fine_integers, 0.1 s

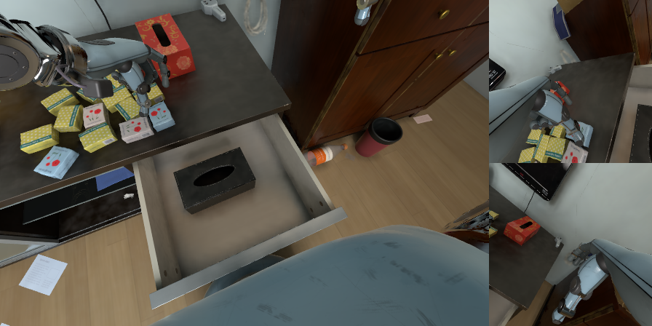R 522 -292 856, 0 0 -100, 100 0 0, 108, tips 16 23 126, 25 155 127, 7 155 127, -11 156 122, -28 156 103. L 595 33 701, -10 5 -99, -78 61 11, 43, tips 16 -43 127, 16 -135 127, 7 -69 82, -9 -63 71, -20 -60 62. Camera 241 -24 1011, 39 -16 -91, -39 -92 0
52249,-29151,85606,22218,22200,-29,10800,1608,2282,12634,2492,15526,12730,655,15508,12731,-1141,15580,12247,-2804,15589,10297,59467,3308,70110,13500,-27547,-1367,4321,1605,-4256,12749,1624,-13529,12712,690,-6926,8218,-901,-6319,7141,-2029,-6050,6229

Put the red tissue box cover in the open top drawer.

52257,-29139,85594,22210,22215,-13,10800,1608,2282,12634,2492,15526,12730,655,15507,12731,-1141,15580,12247,-2804,15589,10297,63722,1949,69865,15655,-26447,-1272,4302,1584,-4254,12741,1617,-13575,12742,767,-6912,8220,-919,-6247,7034,-1974,-6034,6245
